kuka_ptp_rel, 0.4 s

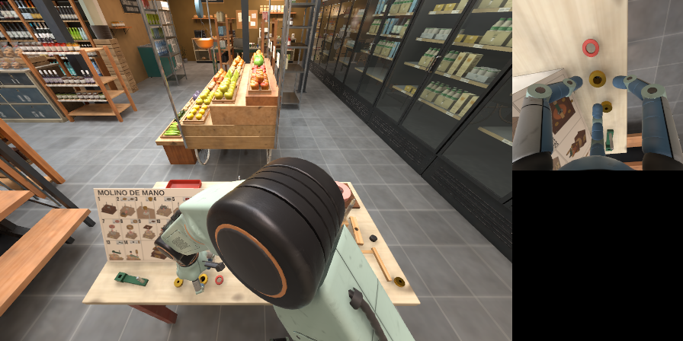R joints -54 33 105 -13 37 -75, 261 400 68, 0 0 -100, -76 64 0, 52, tips 0 -34 146, 30 17 146, -30 17 147. Torso joints 222. Base. Head 0 41. Camera 59 209 717, 75 0 -66, 0 -100 0

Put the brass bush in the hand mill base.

PTP_REL {A1 0.56, A2 3.40, A3 0.23, A4 -1.19, A5 -3.64, A6 0.93}
GRIP(23.6)
SET_thumb({thumb_x 0.0, thumb_y 10.8, thumb_z -4.0})
SET_index({index_x -14.4, index_y -8.8, index_z -6.0})
SET_middle({middle_x 14.2, middle_y -7.5, middle_z -6.0})
